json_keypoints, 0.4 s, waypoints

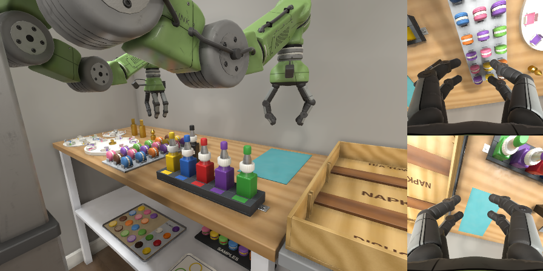R 456 -239 1062, 0 0 -100, -35 94 0, 51, tips 18 -33 146, 18 33 147, -18 33 146, -18 -33 147. L 437 293 1045, 0 0 -100, 26 97 0, 52, tips 19 34 146, 18 -34 146, -18 -34 146, -18 34 146. Base. Camera -116 -425 1170, 74 62 -25, 63 -77 -4
{"right": {"points": [455.5, -239.8, 1181.7, 467.8, -272.7, 1061.6, 443.4, -206.3, 1061.8], "thumb": [18.2, -33.5, 146.3], "index": [18.4, 33.3, 146.7], "middle": [-18.4, 32.8, 146.5], "ring": [-18.4, -32.5, 146.6]}, "left": {"points": [436.7, 293.3, 1165.2, 445.8, 328.3, 1045.1, 427.3, 258.4, 1045.2], "thumb": [18.6, 34.4, 146.3], "index": [18.4, -33.9, 146.5], "middle": [-18.4, -34.4, 146.5], "ring": [-18.4, 34.3, 146.5]}, "base": [0.0, 0.0, 0.000]}

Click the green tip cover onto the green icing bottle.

{"right": {"points": [457.7, -252.0, 1175.1, 470.7, -285.3, 1055.3, 446.2, -218.9, 1055.0], "thumb": [18.2, -33.1, 145.9], "index": [18.4, 33.2, 146.8], "middle": [-18.4, 33.3, 146.2], "ring": [-18.4, -32.9, 146.6]}, "left": {"points": [435.7, 293.2, 1165.4, 445.1, 328.6, 1045.3, 426.3, 257.7, 1045.4], "thumb": [18.6, 35.1, 146.3], "index": [18.4, -34.3, 146.5], "middle": [-18.4, -34.7, 146.5], "ring": [-18.4, 35.4, 146.5]}}
